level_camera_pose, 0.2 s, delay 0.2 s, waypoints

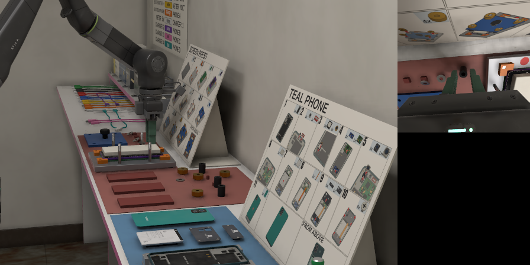R -133 467 1873, 0 100 0, 26 0 -96, 27. Base. Camera 498, 0 23 97, 100 -1 0
R467617718500600500526500404027 B500500500

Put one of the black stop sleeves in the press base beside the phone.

R467618718500600500526500404027 B500501500
